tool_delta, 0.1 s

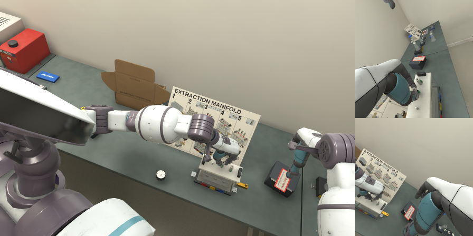R 439 646 414, 0 100 0, 34 0 94, 59, tips 22 3 153, 21 113 155, 9 54 93. L 289 882 531, 7 100 1, -98 7 -18, 0, tips 22 -46 153, 24 -73 154, 9 -56 79. Camera 1063, 8 76 65, 99 -11 0

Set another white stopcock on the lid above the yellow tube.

R500500500500500500499t500500500i500500500m500500500 L499501507500500500501t503478492i504521492m500500500
